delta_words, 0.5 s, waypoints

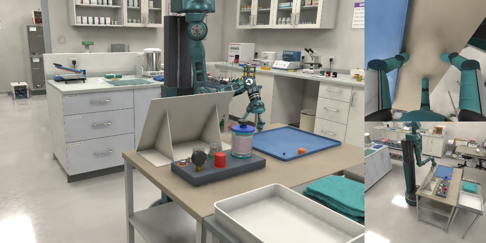R 399 491 1689, 0 100 0, -39 0 92, 76, tips 0 -47 152, 40 23 152, -40 23 153. Base. Camera 508, 0 26 97, 100 -1 0

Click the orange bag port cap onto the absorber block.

R left 2 up 2 away 2 tipaway 0 open 1t500500500i500500500m500500500 B500500500
